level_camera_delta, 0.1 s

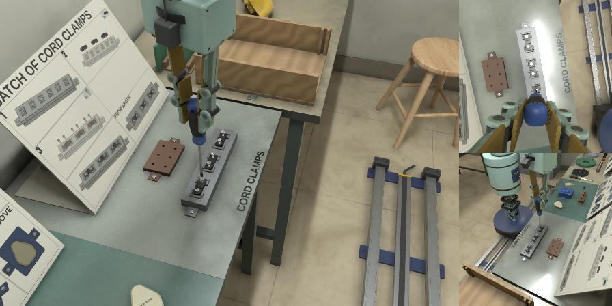R -60 506 596, 0 100 0, 82 1 -57, 32. Camera 726, 0 71 70, 100 0 0

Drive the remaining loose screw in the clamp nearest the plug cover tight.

R500500500500461499468
